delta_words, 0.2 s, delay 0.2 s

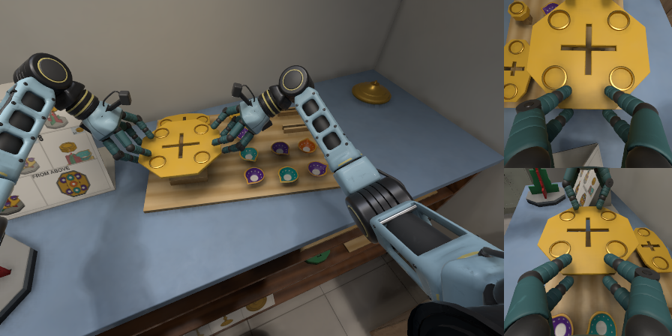R -78 416 459, -81 58 -12, -15 0 99, 43, tips 19 -30 131, 19 30 131, -19 30 131, -19 -30 131. L -272 421 430, 49 87 8, 16 0 -99, 44, tips 19 30 131, 19 -30 131, -19 -30 131, -19 30 131. Base. Head -15 49. Camera 1347, 0 76 65, 100 0 0

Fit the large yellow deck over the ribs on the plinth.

R left 3 up 67 near 1 tipaway 0 open 1t500500500i500500500m500500501r500500501 L right 2 up 67 tipaway 0 close 1t500500500i500500500m500499500r500500500 B500500500
